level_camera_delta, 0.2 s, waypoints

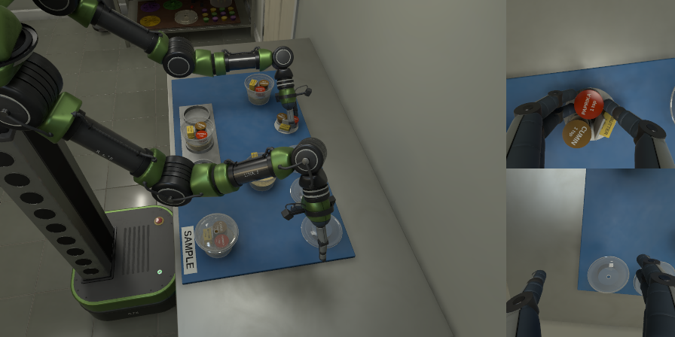R 162 837 463, 0 100 0, -36 0 93, 126, tips 0 -75 146, 12 74 147, -12 74 147. L 168 943 992, 27 96 -1, -4 0 -100, 37, tips 0 26 145, 12 -28 146, -12 -28 146. Base. Camera 985, 1 78 63, 100 -2 0

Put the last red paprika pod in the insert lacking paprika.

R500500500t500500500i500500500m500500500 L500500500500500500503t500503500i500501500m500499500 B500500500
